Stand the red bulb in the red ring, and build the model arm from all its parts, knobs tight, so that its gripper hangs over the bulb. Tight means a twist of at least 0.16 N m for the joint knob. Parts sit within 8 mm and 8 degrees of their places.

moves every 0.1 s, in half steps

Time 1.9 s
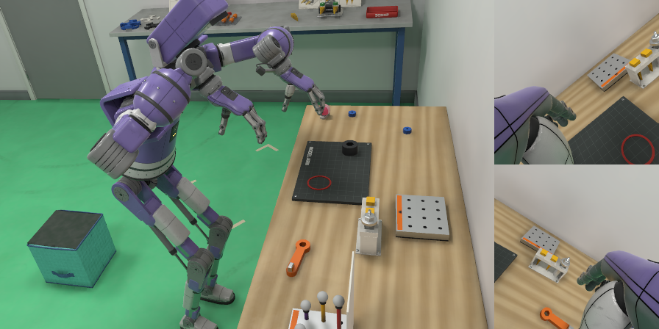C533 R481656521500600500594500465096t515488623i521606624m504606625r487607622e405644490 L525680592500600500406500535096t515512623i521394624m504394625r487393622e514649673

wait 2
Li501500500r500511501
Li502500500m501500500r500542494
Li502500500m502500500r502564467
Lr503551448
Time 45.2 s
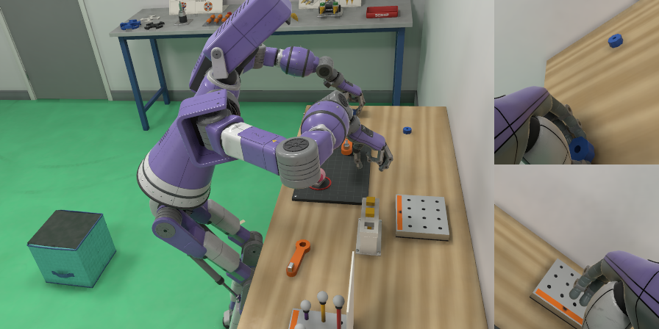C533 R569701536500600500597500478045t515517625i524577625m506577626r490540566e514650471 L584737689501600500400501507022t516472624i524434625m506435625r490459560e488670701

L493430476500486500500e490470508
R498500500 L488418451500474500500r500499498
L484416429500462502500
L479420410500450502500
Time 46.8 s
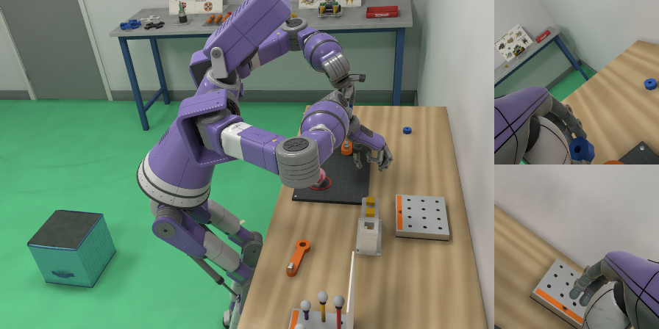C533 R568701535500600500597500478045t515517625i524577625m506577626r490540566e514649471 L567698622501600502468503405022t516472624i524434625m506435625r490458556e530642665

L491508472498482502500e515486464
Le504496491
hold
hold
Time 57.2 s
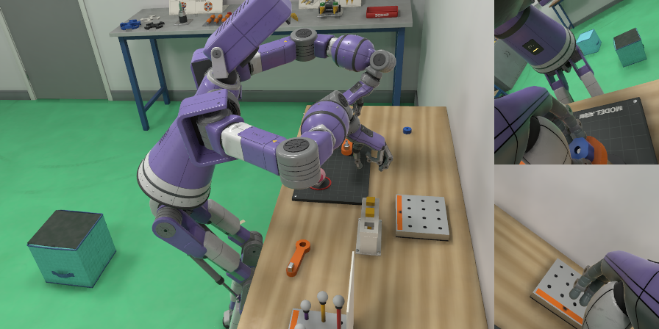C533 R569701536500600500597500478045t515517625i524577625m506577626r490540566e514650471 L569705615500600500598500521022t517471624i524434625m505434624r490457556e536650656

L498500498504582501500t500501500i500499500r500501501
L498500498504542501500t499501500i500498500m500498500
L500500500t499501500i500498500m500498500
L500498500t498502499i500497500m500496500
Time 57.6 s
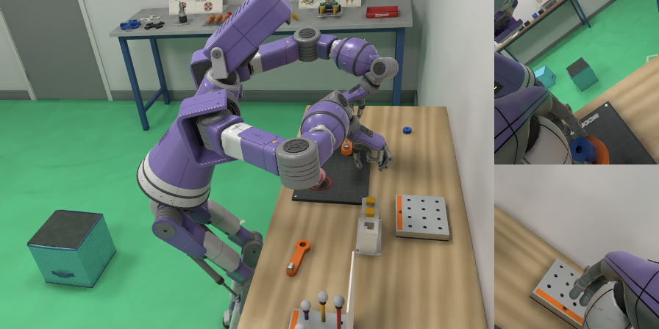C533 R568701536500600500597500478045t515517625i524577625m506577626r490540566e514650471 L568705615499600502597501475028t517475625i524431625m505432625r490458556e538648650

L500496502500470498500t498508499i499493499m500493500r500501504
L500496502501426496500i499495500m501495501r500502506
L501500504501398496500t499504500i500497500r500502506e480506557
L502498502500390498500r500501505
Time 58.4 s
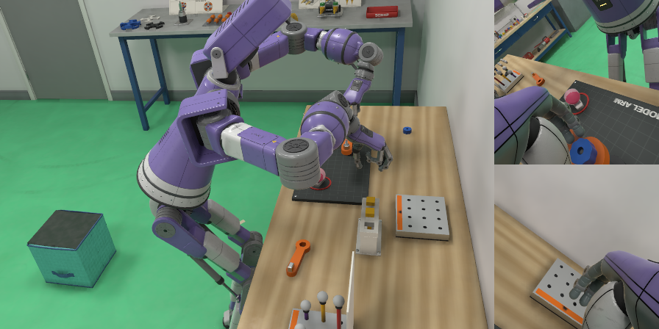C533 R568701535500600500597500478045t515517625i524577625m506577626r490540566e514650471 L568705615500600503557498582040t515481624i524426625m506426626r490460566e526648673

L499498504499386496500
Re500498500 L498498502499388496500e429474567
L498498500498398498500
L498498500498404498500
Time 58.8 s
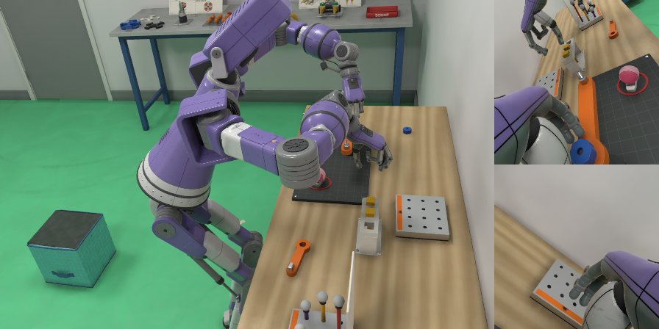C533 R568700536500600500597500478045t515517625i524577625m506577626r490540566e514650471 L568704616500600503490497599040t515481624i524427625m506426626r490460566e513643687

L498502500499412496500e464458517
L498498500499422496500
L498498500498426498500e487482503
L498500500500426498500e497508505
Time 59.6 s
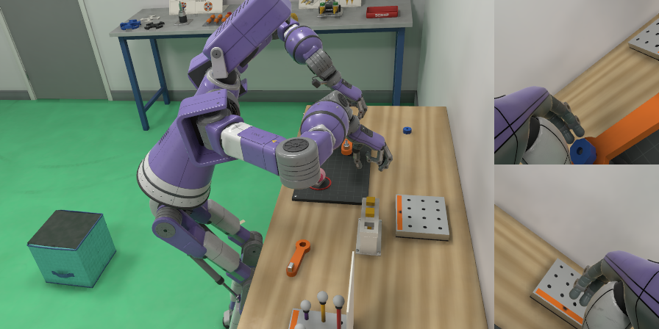C533 R568701536500600500597500478045t515517625i524577625m506577626r490540566e514650471 L568704616499600503402499520040t515481624i524427625m506426626r490460566e512637686

L500502498501392496500
L500502498500386498500e574484409
L500502498500388498500
L500502498502386498500e559494408
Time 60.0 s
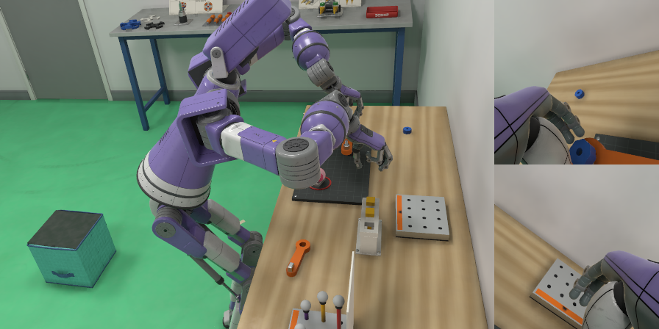C533 R568701535500600500597500478045t515517625i524577625m506577626r490540566e514650471 L568704615500600501416501446040t515481624i524427625m506426626r490460566e525634670

L498504500502410498500t500496500i500505500m500506499
L498504498502452500500
L498504500i500505500m500505500
Lt500497500i500505500m500501500
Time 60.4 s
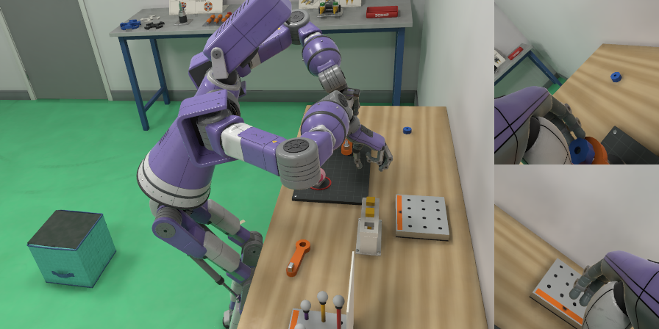C533 R568701535500600500597500478045t515517625i524577625m506577626r490540566e514650471 L568705615500600502445501416032t515478624i524431625m506431625r490460566e531635661

Lt500497500i500499500m500499500
L500502500502500500500t499497500i500499500
Lt499497500
L500500500t500497500
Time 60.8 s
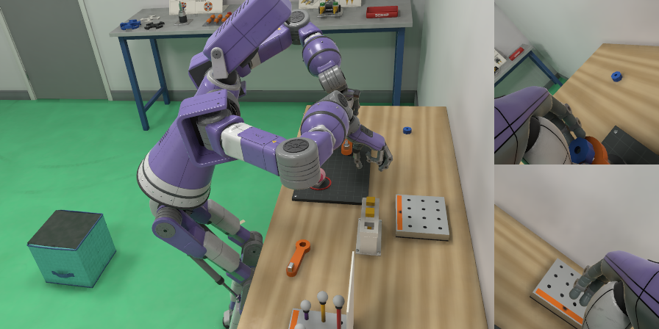C533 R568701535500600500597500478045t515517625i524577625m506577626r490540566e514650471 L568706615500600503445502416029t515474624i524431625m506430625r490460566e531635660

Lt500497500
Lt500496500
L500500500500502500500t501494499i499504499m500503499
L500500500500526500500t502479493i498512497m500511496r500500498
L500500502500568502500t504467485i498519494m500517493r500500497e472496549
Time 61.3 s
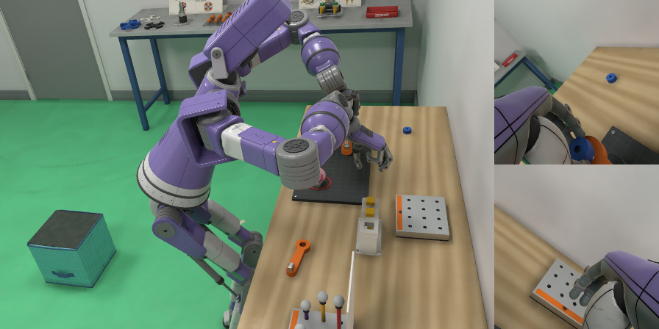C533 R568701535500600500597500478045t515517625i524577625m506577626r490540566e514650471 L568706615500600503435502424023t515470624i523431625m506432624r490460565e530635661

L500500502499600504500t504464483i498521493m499517493
L500500502499612504500t504464483i498522493m499517493r500500497e439504592
L500500502500612502500r500500497e431508590
L500500500498614502500i496521493
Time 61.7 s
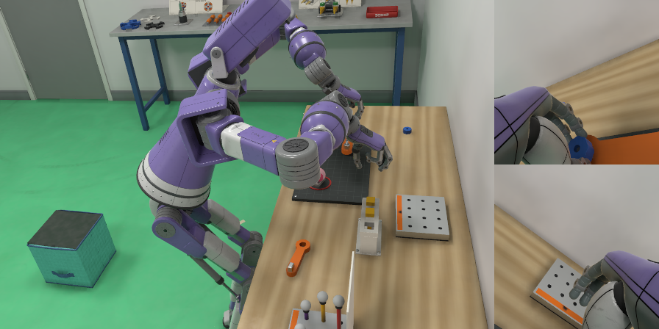C533 R568701536500600500597500478045t515517625i524577625m506577626r490540566e514650471 L568706616499600503402500481021t516469623i526433625m505433624r490460561e519635678

L502500500498610502500r500500497
L502500500497598504500e450512547
L502500500499590504500
L502500500500582502500r500499498
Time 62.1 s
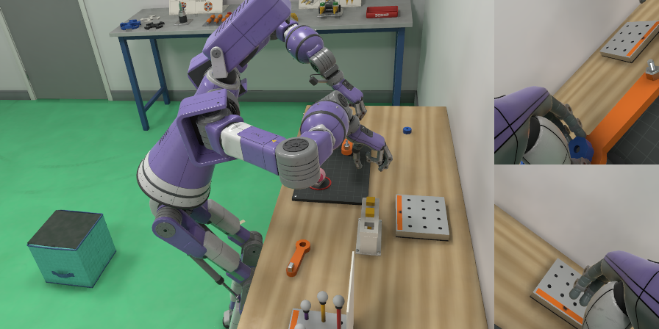C533 R568701536500600500597500478045t515517625i524577625m506577626r490540566e514650471 L568706616499600503418498558021t515469624i524433625m504433624r490460559e509638689

L502500500498578502500
L502500498498580502500e507538504
L502500498500582502500r500499499
L500500498500584502500
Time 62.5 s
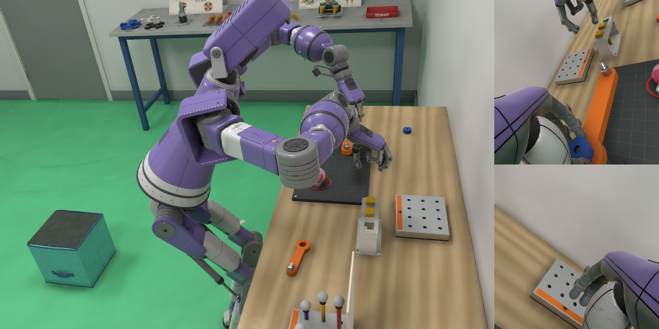C533 R568701536500600500597500478045t515517625i524577625m506577626r490540566e514650471 L568706616500600503463498593021t516469624i524433625m504434624r490458557e509644690

L500500498500592502500
L501500496502602502500
L501500496502610502500e568520436
L501500496501616504500t502465483m501516494r500499499
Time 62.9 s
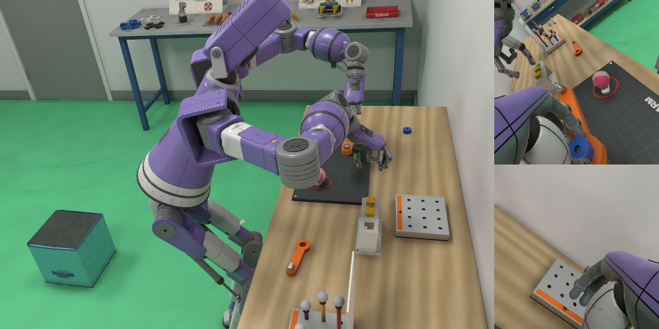C533 R568701536500600500597500478045t515517625i524577625m506577626r490540566e514650471 L569706616501600502533498594021t516469624i524433625m504434624r490458556e520650681

L499500496501614504500e568508414
L499500496501616504500
L497500495504616503500e556498405
L497500495504618503500
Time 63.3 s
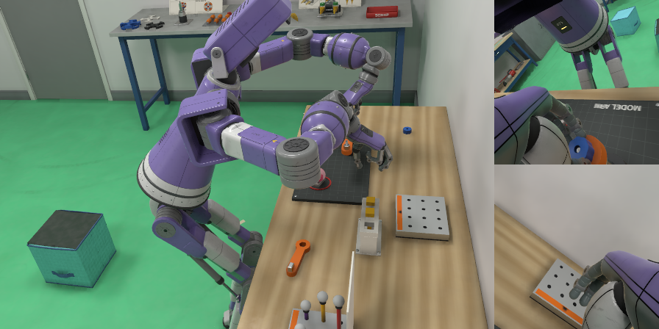C533 R569701536500600500597500478045t515517625i524577625m506577626r490540566e514650471 L569706616501600501591499540021t516470624i524433625m504434624r490457556e532652664

L497500495504616503500t500479493i498512497m501509497e536476413
L496500497504614503500t500498500i500501500m500501500e525468428
L496500497504596501500t500501500i500499500m500499500
L498500498504556501500t499501500i500498500m500498500
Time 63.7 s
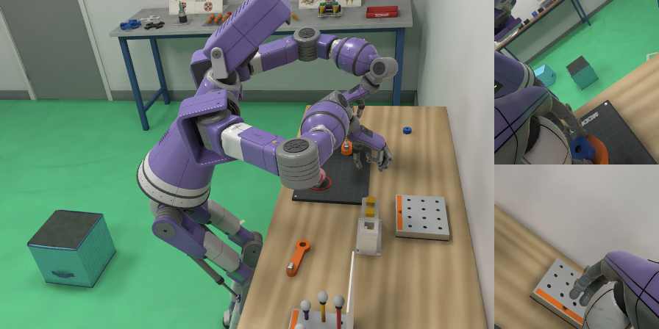C533 R568701535500600500597500478045t515517625i524577625m506577626r490540566e514650471 L568706615500600500596500471025t517472624i525431625m504434625r490457556e537647650

Lt499501499i500498500m500497500
L500498502t499501499i499498500m500497500
L500496502502482498500t499508500i499494500m500492501r500501503
L500496502502440498500t498509500m501494500r500503506
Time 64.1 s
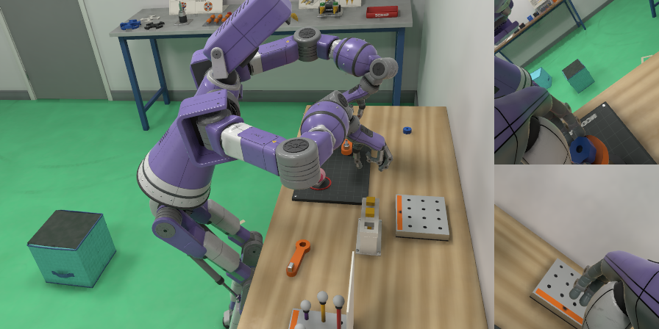C533 R568701535500600500597500478045t515517625i524577625m506577626r490540566e514650471 L568705615500600502596500472031t516475624i524428626m504429625r490457556e538647650

L500498502500406498500t499506501i500498500m501497501r500502507e485508546
L501500504500392498500i500501500m501500500r500502506
L502498502500388498500m501501500r500500504e466500575
R500500500 L500498502498390498500t500499500r500500503
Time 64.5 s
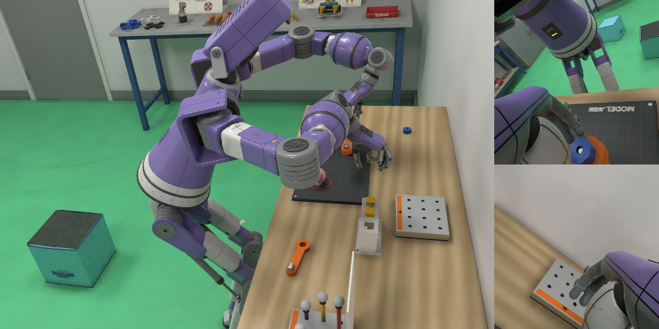C533 R568701536500600500597500478045t515517625i524577625m506577626r490540566e514650471 L569705615500600503587498550040t515481625i524426626m506426625r490460564e534649661

L500496502498388498500e447490589
L500496502498388498500
L498498502498390498500
L498502502498388498500e429484579
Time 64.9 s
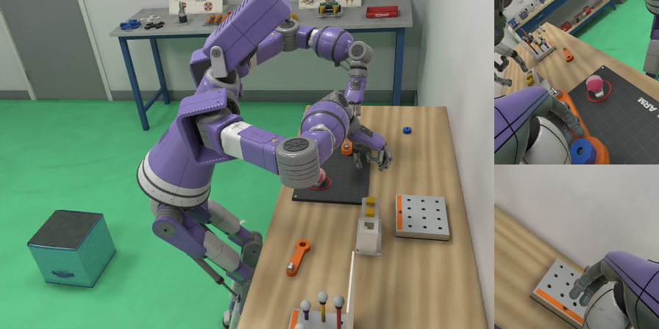C533 R568701536500600500597500478045t515517625i524577625m506577626r490540566e514650471 L568705616500600503525497597039t515480624i524426626m506426625r490460566e522647678

L498498502499394496500
L498498502499398496500
L498498500499406496500e453460529
L498500500498414498500
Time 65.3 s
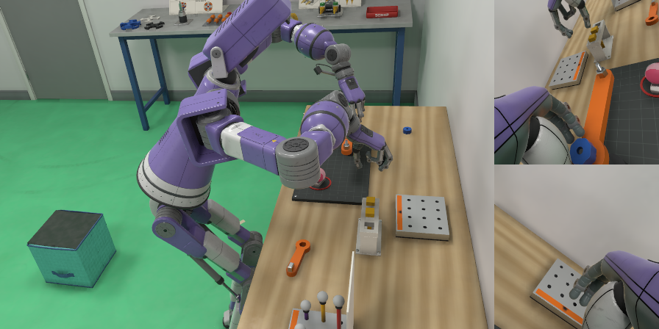C533 R568701536500600500597500478045t515517625i524577625m506577626r490540566e514650471 L568705616500600503456497590039t515480624i524426626m506426625r490460566e510641688

L498498500498424498500e478470508
L496500499500426498500e488496508
L498500500500422498500e502508500
L500500498500416498500
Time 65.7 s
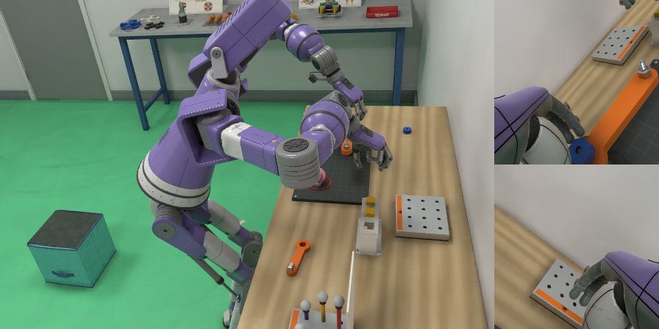C533 R568700536500600500597500478045t515517625i524577625m506577626r490540566e514650471 L568705616499600503416498554039t515480624i524426626m506426625r490460566e508638690

L502500498499408496500
L500500498501400496500
L500500498501394496500e561482439
L500502498500390498500
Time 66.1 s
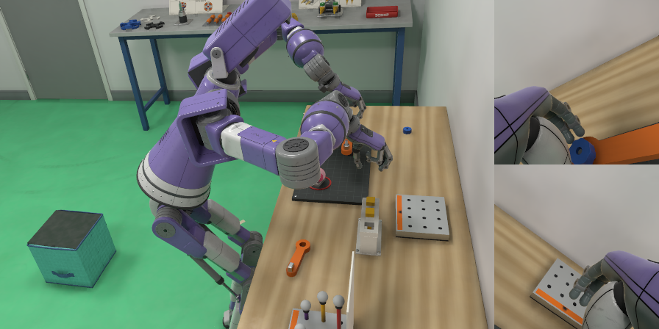C533 R568701536500600500597500478045t515517625i524577625m506577626r490540566e514650471 L568705616500600502401500485039t515480624i524426626m506426625r490460566e516637682

L500502498500388498500e572486406
L500502498502390498500
L500502498502410498500t500495500i500506500m500505500e548496424
L498506500502448500500
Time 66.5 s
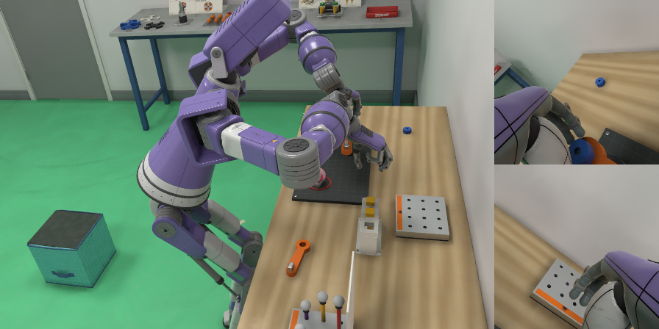C533 R569701535500600500597500478045t515517625i524577625m506577626r490540566e514650471 L568705615500600501433501426034t515478624i524429626m506429625r490460566e529635665

Lt500495500i500506500m500505500
Lt500496500i500506500m500505500
Lt500496500i500506500m500505500
Lt500495500i500501500m500505500
Lt500494499i499505499m500502499
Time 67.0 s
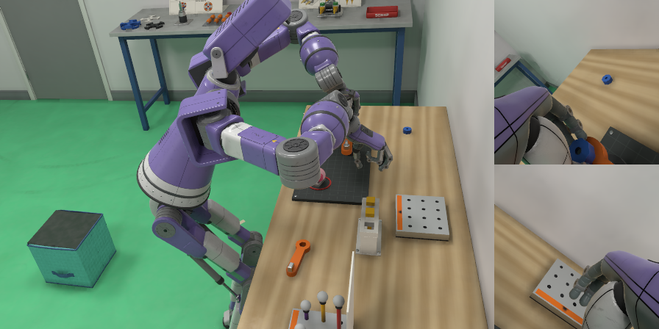C533 R569701536500600500597500478045t515517625i524577625m506577626r490540566e514650471 L568706615500600502436501423025t515474625i524434626m506434626r490460566e530635663

L500502498500520500500t502479493i498512496m500509496r500500498
L500502500500562502500t503466486i497519493m499516493r500500497
L500502502500594502500t503471489i497518494m499514494e453502572
L500502502500610502500r500500497
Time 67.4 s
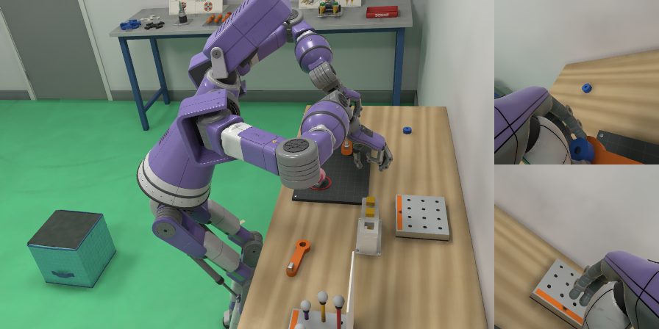C533 R568701535500600500597500478045t515517625i524577625m506577626r490540566e514650471 L568706615500600502412501452022t515472624i524434626m505435625r490460563e525635671

L500502500500612502500t503468487i497519494m500514494r500500497
L500502502499612504500t504465484i497521492m500516493e429518577
L500502502500606502500t504463483i497522492m500517492r500500497
L500502502500596502500
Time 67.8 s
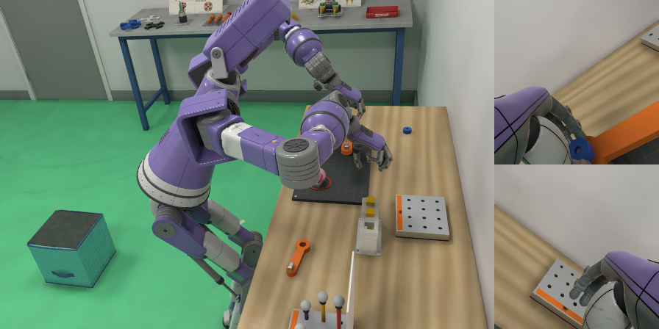C533 R568701536500600500597500478045t515517625i524577625m506577626r490540566e514650471 L568706616499600503402499518022t516471624i523434626m505435625r490459560e511638687

L500502500499588504500r500499497e473504523
L502502500499582504500
L502502500498578502500
L502500500500578502500r500499499e509544504
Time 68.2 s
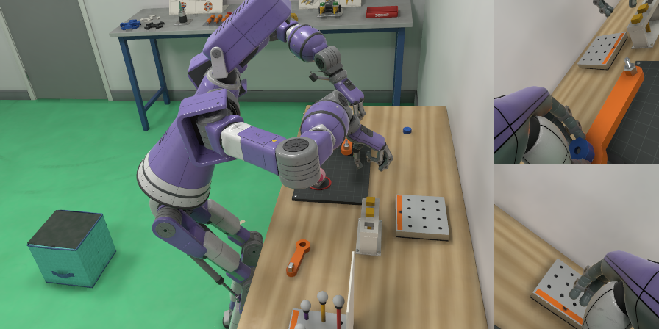C533 R568701536500600500597500478045t515517625i524577625m506577626r490540566e514650471 L568706616500600503436498577021t515471624i523434626m505436625r490459557e508640690

Re500502500 L502500500500584502500e524568495
L502502500500594502500
L500502500500602502500
L500502498502610502500
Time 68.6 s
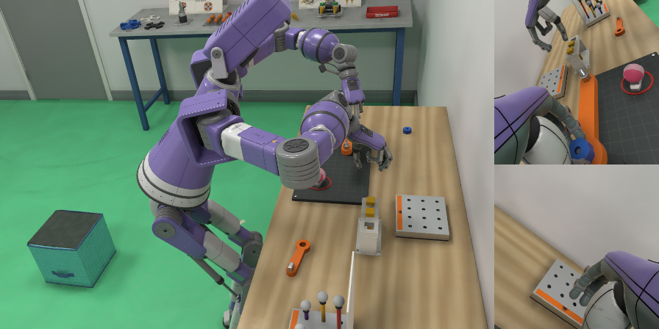C533 R568701536500600500597500478045t515517625i524577625m506577626r490540566e514650471 L568706616500600502494498600021t516471624i523434626m505436625r490458556e514651687

L502502498502614502500
L502502498502614502500t502464483r500499499e572510417
L500502498502612502500
L500502498504612503500e562490404
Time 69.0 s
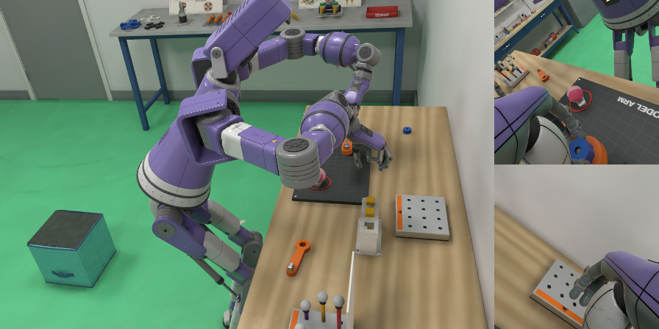C533 R568700536500600500597500478045t515517625i524577625m506577626r490540566e514650471 L568706616501600501560499580021t516471624i523434626m505436625r490457556e528654671

L500500498504610503500
L499500496504612503500t502465485i498521492m501515493e540476412
L499500496504614501500t500482494i499511497m501507497e530462420
L498500498504612501500t499500500i499500500m499500500e519464437
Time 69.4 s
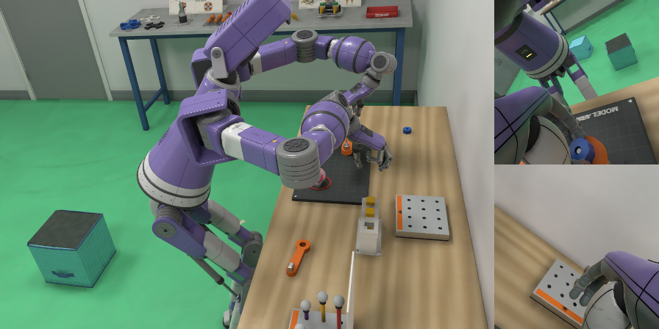C533 R569701536500600500597500478045t515517625i524577625m506577626r490540566e514650471 L568706615500600501600500504022t516472624i523434626m506436624r490457555e536650654

L500500498504586501500t500501500i499499500m499499500
L500500498502542500500t499501500i499498500m499498500
L502500500502514498500t500501500i500498500m500497500
L502496502t500503500i500498500m500496500
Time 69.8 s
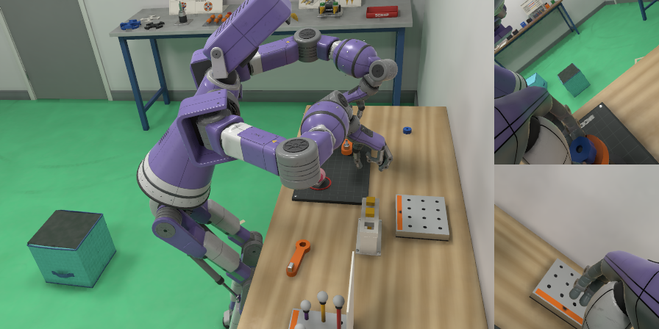C533 R568701535500600500597500478045t515517625i524577625m506577626r490540566e514650471 L568706615500600501594501466026t516474624i522431626m504434625r490457555e538648649

L502496502502474498500t500508500i501493500m501493501r500502504
L502496502502430498500t499506500i501494500r500501505
L501500504500400498500i501497499r500501505e484506548
L502500502500390498500m501498500r500501506
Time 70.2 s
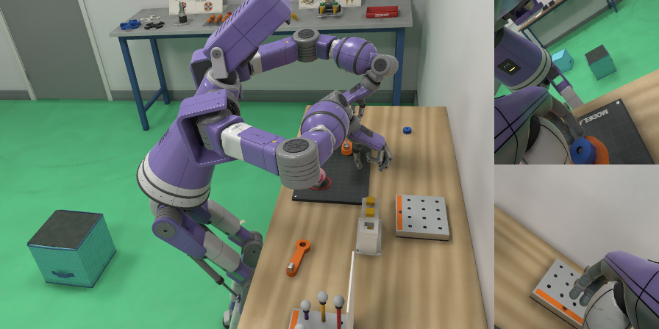C533 R569701535500600500597500478045t515517625i524577625m506577626r490540566e514650471 L568706615500600502600500505039t515481624i523425626m505427625r490458560e536649654

L500498502500388498500i500501500r500501505e466500577
L500496502498386498500r500501504
L500496502499388496500t500499500e444494593
L500498502499390496500
